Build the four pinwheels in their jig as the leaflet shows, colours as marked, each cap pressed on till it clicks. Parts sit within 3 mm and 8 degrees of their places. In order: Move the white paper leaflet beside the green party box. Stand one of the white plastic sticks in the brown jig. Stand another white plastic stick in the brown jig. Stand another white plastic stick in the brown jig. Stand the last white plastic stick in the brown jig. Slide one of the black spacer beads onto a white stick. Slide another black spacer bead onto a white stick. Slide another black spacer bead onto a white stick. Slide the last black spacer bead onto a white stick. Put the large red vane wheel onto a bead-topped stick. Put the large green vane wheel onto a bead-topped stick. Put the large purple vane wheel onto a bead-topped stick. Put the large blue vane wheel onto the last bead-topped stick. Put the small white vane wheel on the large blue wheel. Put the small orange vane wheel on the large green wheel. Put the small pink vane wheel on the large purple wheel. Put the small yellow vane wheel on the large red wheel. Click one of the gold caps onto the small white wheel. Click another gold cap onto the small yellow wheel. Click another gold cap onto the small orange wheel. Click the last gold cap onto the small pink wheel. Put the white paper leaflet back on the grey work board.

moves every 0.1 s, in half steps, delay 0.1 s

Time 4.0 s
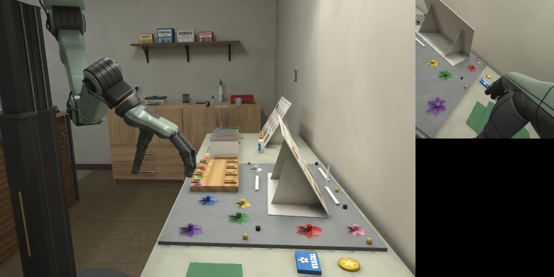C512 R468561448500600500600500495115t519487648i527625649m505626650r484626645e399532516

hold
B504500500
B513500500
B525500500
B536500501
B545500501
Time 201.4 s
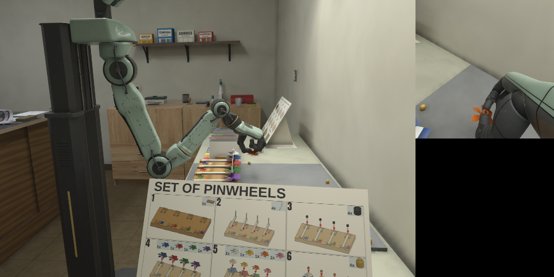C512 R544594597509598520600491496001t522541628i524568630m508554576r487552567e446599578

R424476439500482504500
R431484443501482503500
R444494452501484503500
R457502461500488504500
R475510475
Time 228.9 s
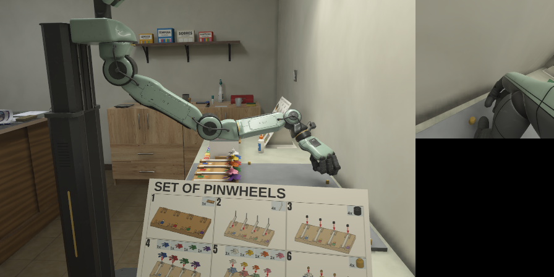C512 R614609562521598504545494411011t522535628i524578630m508552589r487548580e498560580

R506526506
R510534507
R510532507498502499500
R509526505t501501500i500499500
R505518503
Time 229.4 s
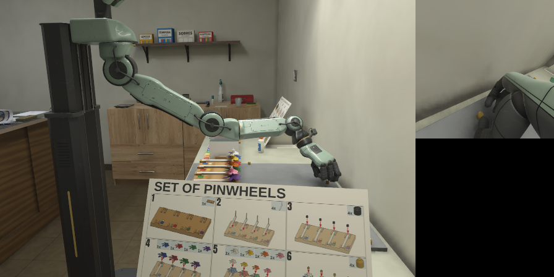C512 R616616564522598503545493411011t522535629i524578630m508552589r487548580e500557581

R503514504t500503499i500497499m500500499r500500498
R504508502t500502500i500498500m500500501r499500500
R502504501t499504500i500496500
R500502500t500503501i500496501m500500501r500500501
Ri500496500
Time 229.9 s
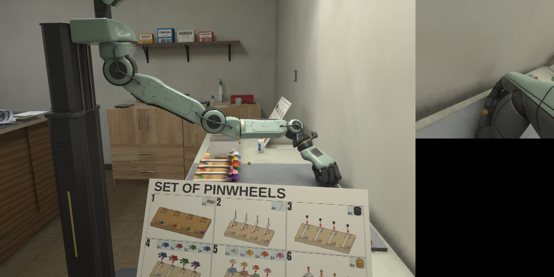C512 R617619564522598503545493411006t522538628i524575630m508552590r486548580e502554582

Rt500502500i500496500
Ri500495500
Rt500503500
Rt500500499i500499499
R500500500t501504497i501496497m500500497r500501497
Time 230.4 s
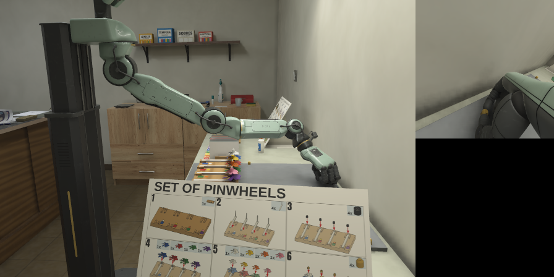C512 R616619564522598503545493411002t522540629i524570631m508552590r487548580e502554582

R500492500t501508495i501493495m500499496r500500496
R499482502t501509496i501492496
R493474505500498500500t501510496i502492496m500500496r500500497
R486470509500496500500t501509497m500500496r500500497
R475470516500494500500i502491496m500500496r500500497
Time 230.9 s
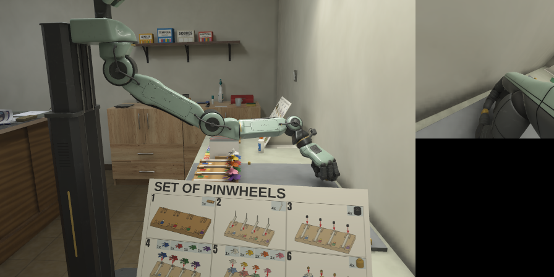C512 R615615565522598503546493411000t522541628i525569629m508552585r487548575e500556582

R464474524500492500500m500500496r500500497
R452478531500490500500t501509496m500500496r500501497
R444480536502488501500
R440480540502488501500m500500497r500501497
R433480546500486500500
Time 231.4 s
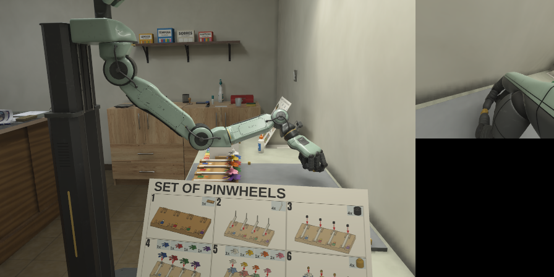C512 R603608573522597506553493416000t523542628i525569630m508552579r487549571e489571583

R425480551499484502500m500501498r500501497
R418478556501482503500
R412476557501482503500
R411478561501480503500m500501499r499501499
R410480563501480503500
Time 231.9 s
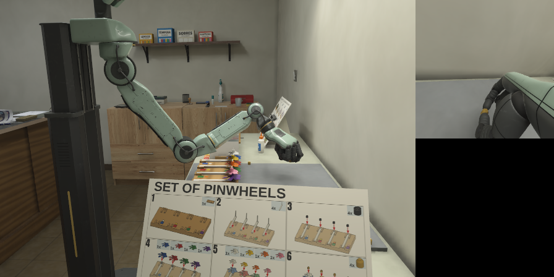C512 R581602588521597509566492425000t523542628i525569630m508553577r487550568e472585586

R409480560501480503500
R411480561501480503500
R410480563501480503500
R410480563501482503500
R410482563501482503500
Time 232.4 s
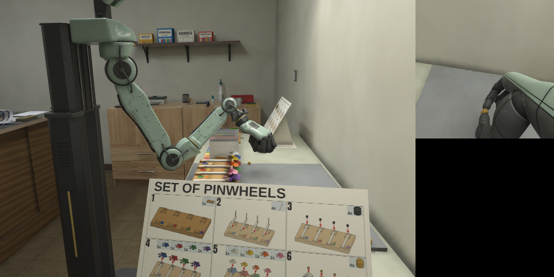C512 R556596605519597512578492438001t523542628i525569630m508554576r486551567e455594589

R411482561501480503500
R412484557501480503500
R419488554501482503500
R432494547501484503500
R448500538501488503500
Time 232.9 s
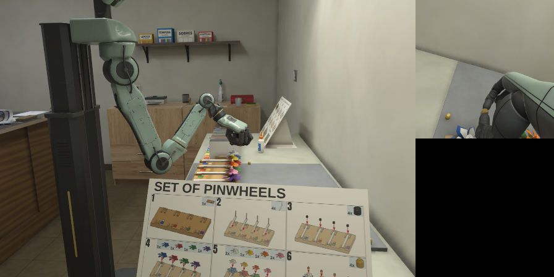C512 R533592620517597515588492453001t523542628i525569630m508554576r486551567e442599591

R467508523501492503500
R484510512
R494508506
hold
hold
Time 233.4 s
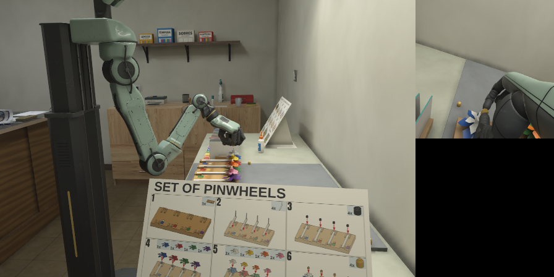C512 R526593625515598516590493457001t523542628i525569630m508554576r486551567e437600591

hold
R500502500
R501504503
R501508503
R502508501
R500510500
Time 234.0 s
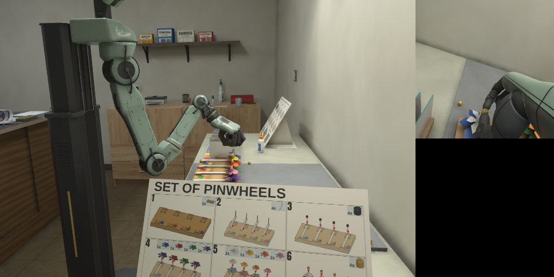C512 R526595626515598516590494457001t523542628i525569630m508554576r486551567e437600590

R500510500
R500510500
R500508500
R500508500
hold
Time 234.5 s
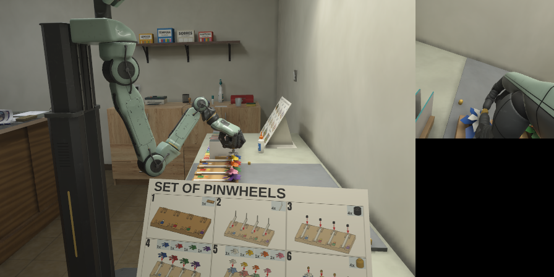C512 R526597626515598516590494457001t523542628i525569630m508554576r486551567e435601589

hold
hold
R500502500
R500506500t502510496
R500506500
R500508500
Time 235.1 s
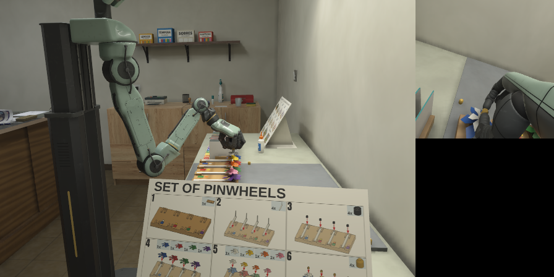C512 R526598626515598516590494457001t523542628i525569630m508554576r486551567e435601589

R500510500
R500512500
R500512500
R500516500
R500518500
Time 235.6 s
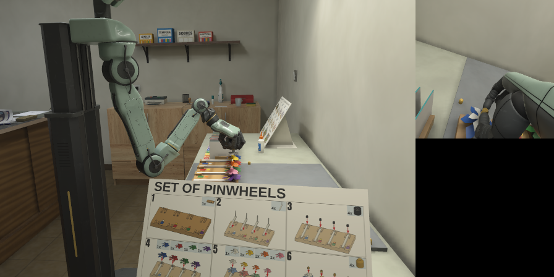C512 R526598626515597517590493457001t523542628i525569629m508554576r486551567e434601589

R500518500
R502520501
hold
R499520502
hold
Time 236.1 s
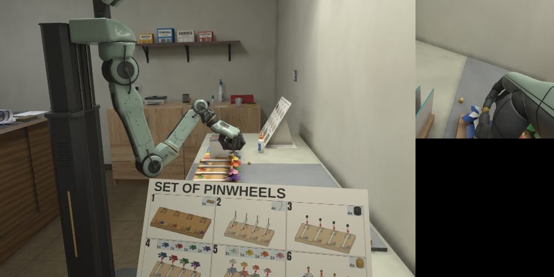C512 R526599626516597517590493457000t524542626i525569629m508554576r486551567e434601588

hold
R500508500498498499500t500506498i501493498
R500500500t500502499i500497499
R500500500500500500500t500500499i500500499
Rt500500499i500500499
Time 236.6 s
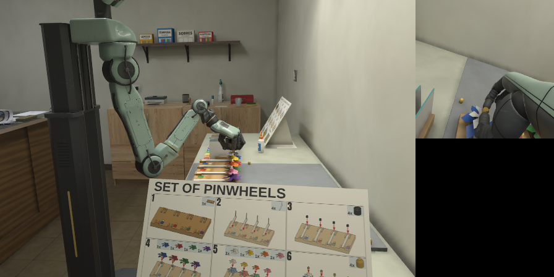C512 R526599626516597516590492458001t523542627i525569629m508554576r486551567e433601588

Rt500500499i500501500
Rt500499500i500501500
Rt500497501i500503500
Rt501495501i500504500
R500492500i500504500
R498482499t500497501i499504501m500499505r500498505
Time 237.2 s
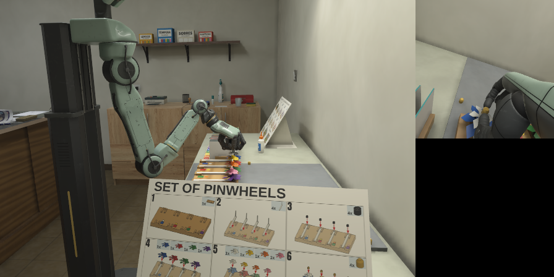C512 R526599626516597517590493457006t524538627i525573629m508554576r486551567e433601588

R499474493t499499501m500498508r501499506
R499470481t498499501i498502501m500498509r501499506
R497472460m500500508r501499507
R495480438t499499501i499501501m500501506r500499506
R495486416r500499505
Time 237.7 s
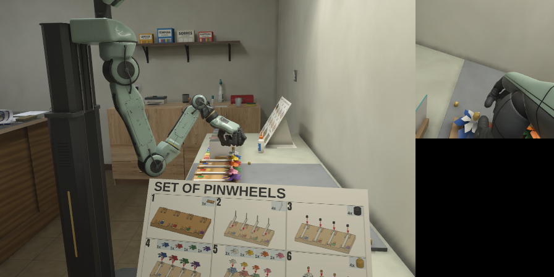C512 R526593621516597517590492457010t523535628i523577630m508552585r487549574e435601588

R494492401
R493496394
R494498392r500500501
R498498394
R498498397498498499500
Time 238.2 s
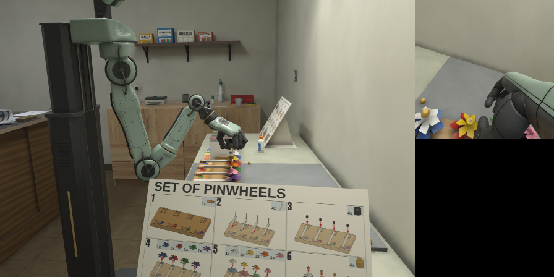C512 R524590594516597517590493458011t522535629i523578631m508553589r487548579e431602579

R497502399
R496504398
R497504396
R498504397
R499506395497500501500
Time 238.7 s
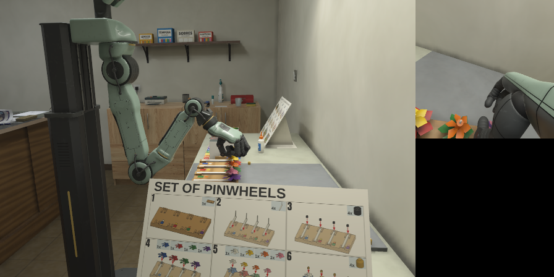C512 R523591566516597517591493459011t522535629i523578631m508553589r487549580e429603573

R498508394
R496510393
R497512392
R499512393
R499512393
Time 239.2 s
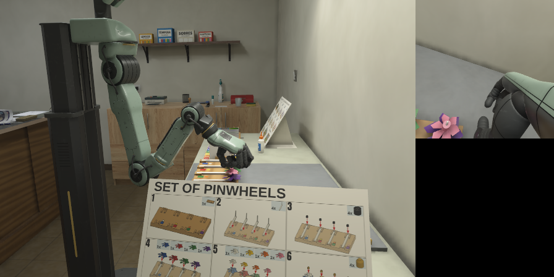C512 R522593537515597517591493460011t522535629i523578631m508553589r487549580e432602565

R498514394
R498516394497500501500
R498516394
R499516393498500499500
R500516394
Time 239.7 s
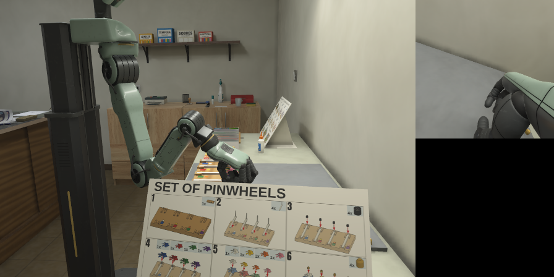C512 R522597507515597517591493460011t522535629i523578631m508553589r487549580e437599552

R499516395500500500500
R498516394
R498518394497500501500
R499518400
R498518406
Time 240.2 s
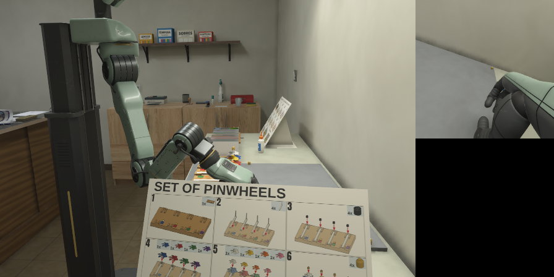C512 R521602478514597518592493461011t522535629i523578631m508553589r487549580e441592536

R500518420498500499500
R502518437
R501518460
R501514480
R503510495
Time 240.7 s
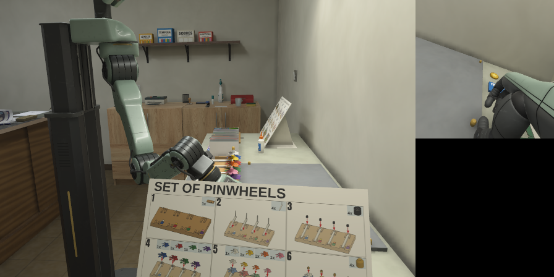C512 R521607458514597518592493461011t522535629i523578631m508553589r487549580e443586524

hold
hold
hold
R501506503
R500512504
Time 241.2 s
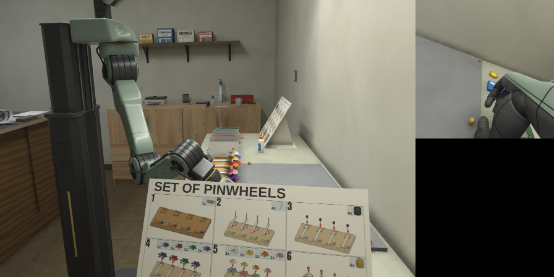C512 R521608457515597517592493461011t522535629i523578631m508553589r487549580e443586524

R500522509499500502500
R501530512
R501534512
R502530510t500502500i500498500
R502524508
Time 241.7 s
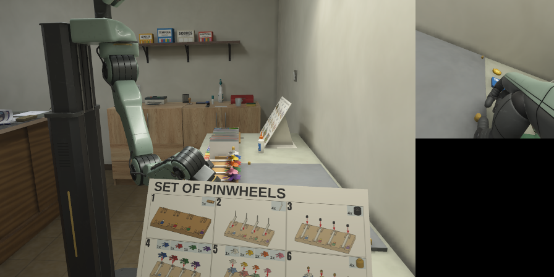C512 R521615459514598517592494461011t522535629i523578631m508553589r487549580e442588527

R502518508t501504498i501496498m500500498r500500498
R502512505t500502500i500498500m500500501r500499500
R501506503t500503500i501495500r500500501
Rr500500501
Rt500502500i501495500
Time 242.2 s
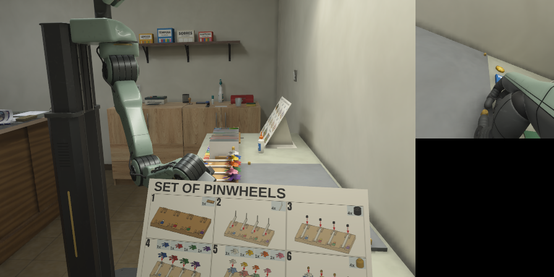C512 R522619461514598516592494461006t523538628i524574630m508552589r487548579e441589529

R500500500t500502500i500495500
Rt500503500i500495500
Rt500501499i500499499m500500499
Rt500505497i501496497m500500496r500500497
R500500500t501509495i502492495r500500496
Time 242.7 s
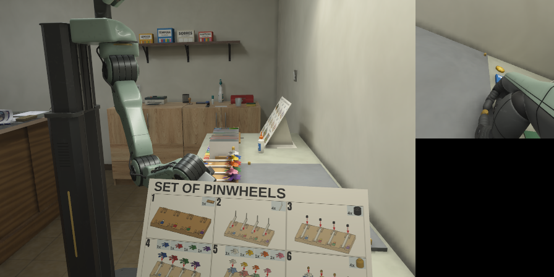C512 R522619461514598516592493461002t522540629i524569631m508553590r487548580e441589529

R500492500m500500496
R501482503t501510496i501491496m500500496r500500496
R500470516i501491496m500500496
R500462534m500500496r500500497
R501460557m500500496r500501497
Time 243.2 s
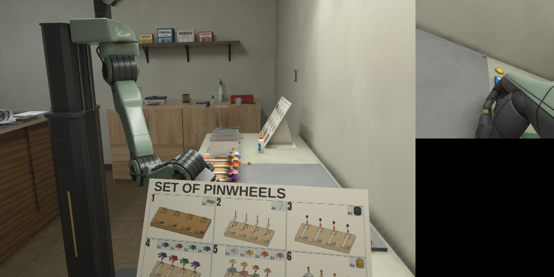C512 R522616462514598516592493461000t522541628i524568630m508553583r487549574e442589530

R502462581500502500500m500500496r500501497
R503466597
R501470605m500500497r500501497
R501472607
R502472610m500501498r500501498
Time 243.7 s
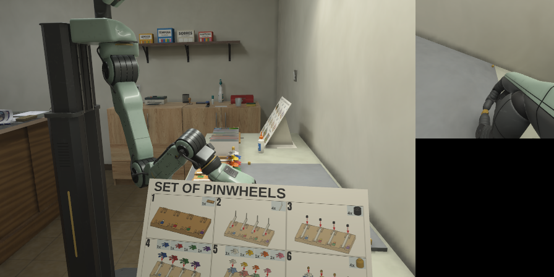C512 R522606484515598515591493460000t522541628i524568630m508553578r487550570e439595542

R502474610502500501500r500501498
R502476610
R501478612
R502478610
R502480610502500501500
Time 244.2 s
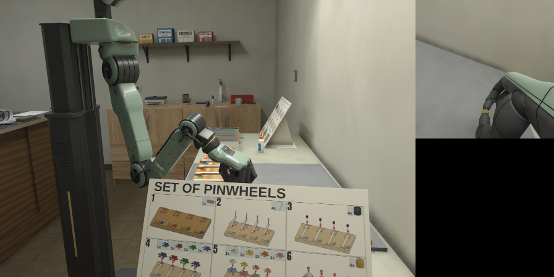C512 R523598514515598515591492459001t522541628i524568630m508554576r487551567e435600557

R502482610
R501482612503500499500
R501484612
R503486613502500501500
R502488610
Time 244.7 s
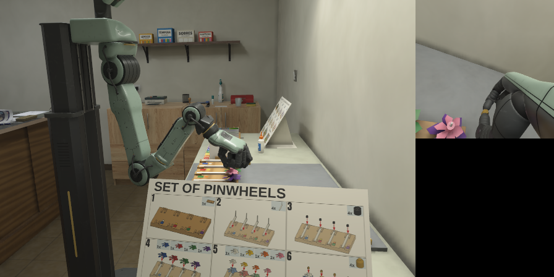C512 R523593545515598515591492458001t522541628i524568630m508554576r487551567e431602568

R502490606502500501500
R502494603
R502496603503500499500
R503498601
R503500601502500501500
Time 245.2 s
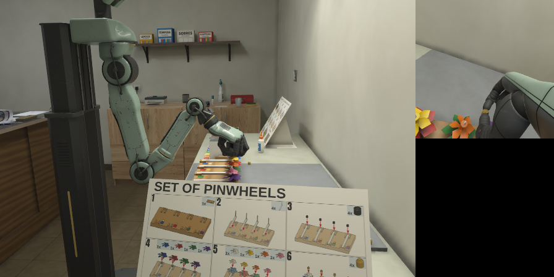C512 R524591574515598515590493458001t522541628i524568630m508554576r487551567e430603575

R501502600
R502504590
R502506572503500499500
R501508548
R499512527
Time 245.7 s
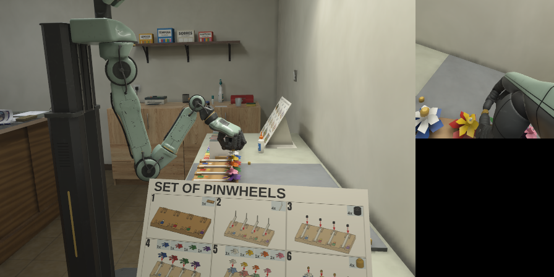C512 R524592599515598515590493457001t522541628i524568630m508554576r487551567e432602581

R499510511
hold
R500500500
hold
hold
R502500501
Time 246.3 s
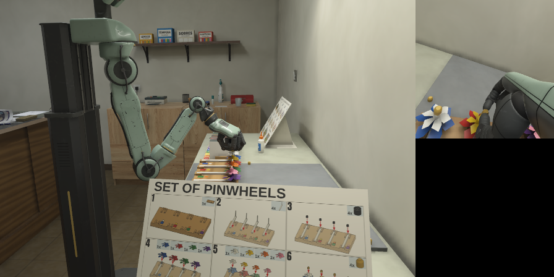C512 R524593603515598516590493457001t522541628i524568630m508554576r487551567e431602581

R502502501
R502506501
R500508500
R500508500
R500510500
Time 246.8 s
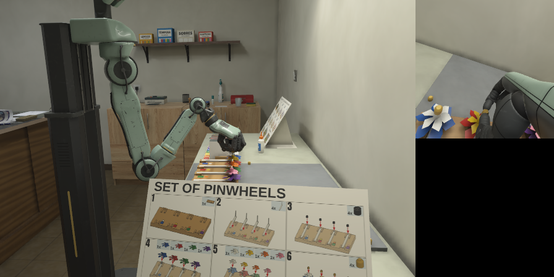C512 R524595603515598516590493457001t522541628i524568630m508554576r487551567e430602581

R500510500
R500510500
hold
hold
R500502500
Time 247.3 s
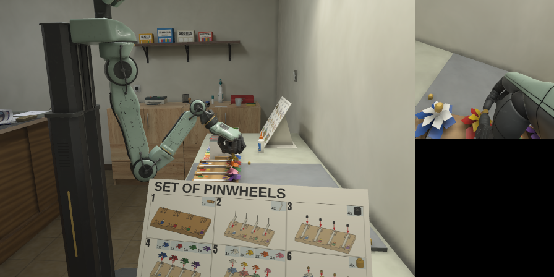C512 R525597603515598516590493457001t522541628i524568630m508554576r487551567e428603580

R500504500
R500506500
R500506500
R500508500
R500508500t503510496i502490495
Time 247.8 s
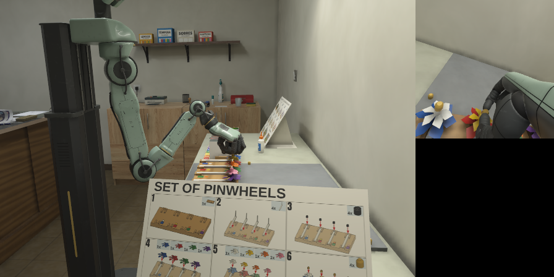C512 R524598603515598516590493457001t522541628i524568630m508554576r487551567e427603580

R500510500
R500512500
R502514501
R502516501
R500518500
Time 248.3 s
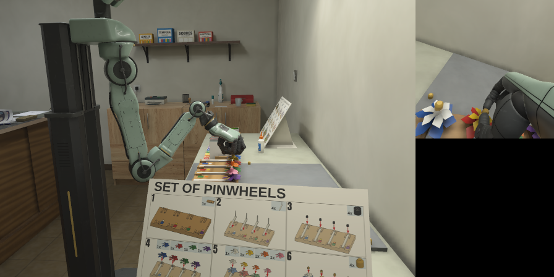C512 R524598603516597516590493457001t523541628i525568629m508554576r487551567e427603580

R500520500
hold
R502518501
hold
Rt500510497
hold
R502518501t500508498i501493498
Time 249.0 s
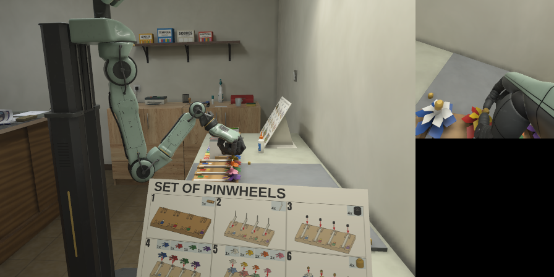C512 R524599603516597516590493457001t524541627i525568629m508554576r487551567e426603580

R500510500t500503499i500497499
R500502500t500499500i500499500
R500502500500500500500i500501500
Rt500499500
Rt500499500i500502500
Rt501497501i500503500
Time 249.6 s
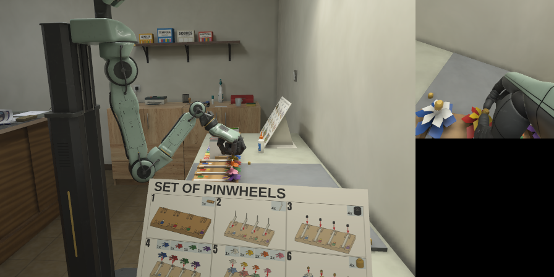C512 R524599603516597516590493457003t524539627i525569629m508554576r487551567e426603580

Rt500494501i499508500m500499504r500499504
R500498500t499495501i499507501m500499508r500497507
R500492500t499498501m500498509r500497508
R502482501t499501500m499500507r500499507
R505472503m499500506r500500506
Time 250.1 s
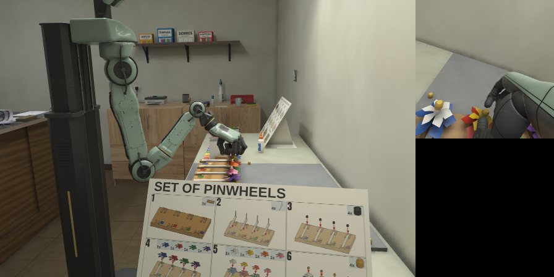C512 R524598603516597516590493457012t523533628i524577630m508552583r487548573e427603580

R514464508
R530470516500498500500
R549482524503494499500i500501500
R568494530505492498500
R584500534505492498500
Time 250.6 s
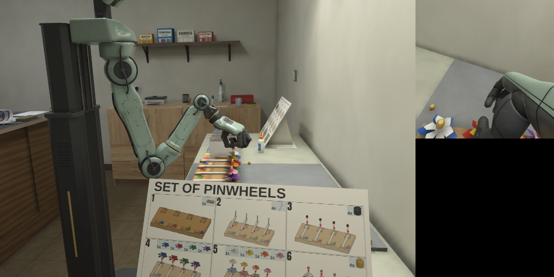C512 R531591606516597517591493459011t523535628i524578630m508552589r487548579e437601584

R596506538504492497500
R601510540505490496500
R602512539506490497500
R602512539506490497500
R602512539506492497500
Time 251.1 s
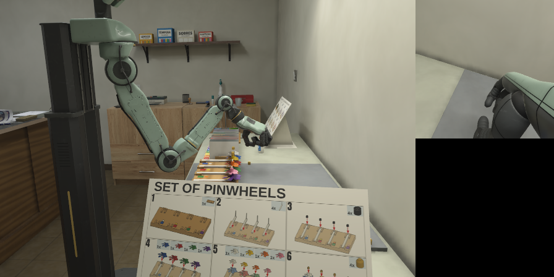C512 R556593617514596523594494467011t523535628i524578630m508552589r487548579e455594588

R602512539507492495500
R597512539507492495500
R589512534506492497500
R573510528505494496500
R558508522505494496500
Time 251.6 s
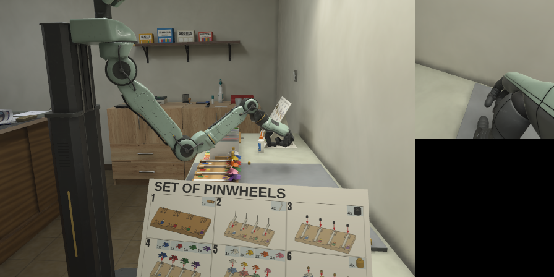C512 R583596627513595529597495475011t523535628i524578630m508552589r487548579e472584592

R537504515
R523502508
R512502504
R502500501501500498500
hold
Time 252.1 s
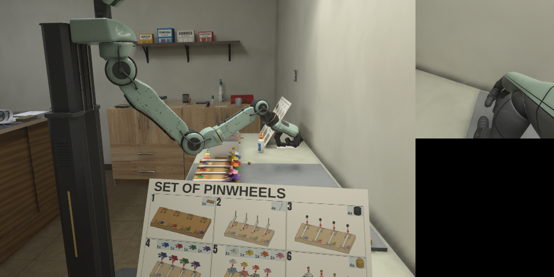C512 R593597631513594531597494477011t523535628i524578630m508552589r487548579e479579594

hold
B499500500
B493500500
R500500500 B480500500
B467500500
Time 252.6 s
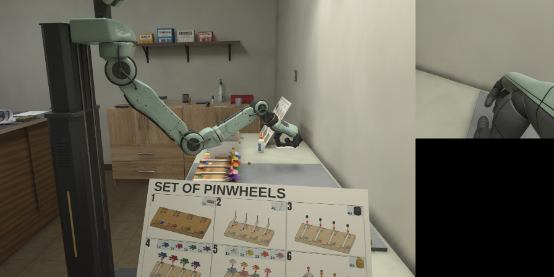C512 R592598631513594532597494477011t523535628i524578630m508552589r487548579e477579594

B457500499
B451500499
B449500499
B452500500
B460500500
